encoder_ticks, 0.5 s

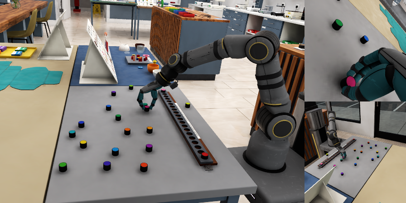R joints 12 15 -36 106 46 35 -59, 436 -287 824, 0 0 -100, 95 -31 0, 15, tips 13 25 104, 20 53 105, 5 53 105. Torso joints 363. Base. Camera 700 678 1280, -26 -88 -40, -97 25 7
2188,2224,1637,3253,2571,2449,1380,15,13,25,104,20,53,105,5,53,105,363,0,0,2048

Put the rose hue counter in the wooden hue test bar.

2269,2226,1609,3183,2571,2563,1324,0,14,33,103,19,49,105,5,50,104,363,0,0,2048
